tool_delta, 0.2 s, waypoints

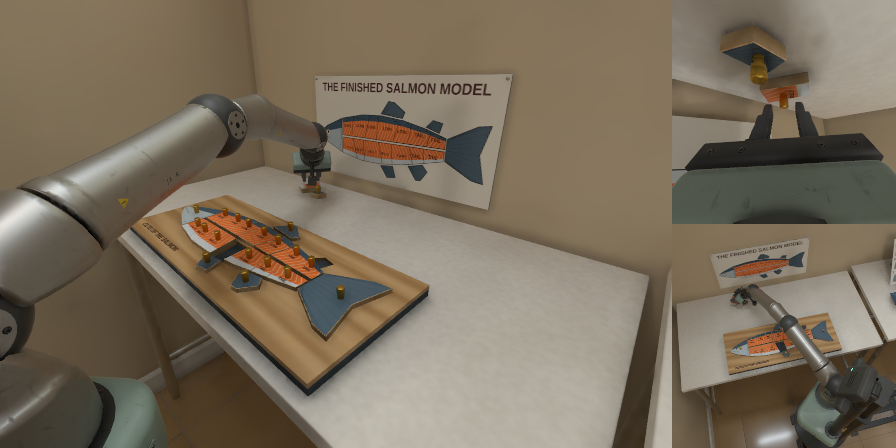R -87 308 1042, -11 69 71, -99 0 -15, 32. Base. Camera 1172, -1 42 91, 100 2 0

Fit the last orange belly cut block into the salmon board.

R506500506500500500500 B500500499
